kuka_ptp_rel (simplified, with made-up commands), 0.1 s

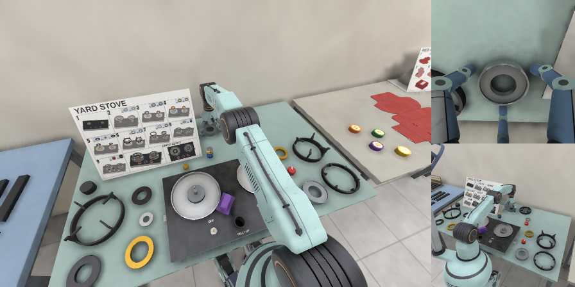R joints 9 64 35 2 71 -62, 665 -113 20, 0 0 -100, 61 79 0, 104, tips 0 -60 147, 52 30 147, -52 30 147. Torso joints 220. Base. Head -28 49. Camera 44 174 684, 58 -30 -76, -46 -89 0

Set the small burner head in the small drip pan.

GRIP(97.4)
SET_thumb({thumb_x 0.0, thumb_y 6.2, thumb_z 0.0})
SET_index({index_x -5.5, index_y -2.8, index_z 0.2})
SET_middle({middle_x 4.6, middle_y -2.7, middle_z -0.1})
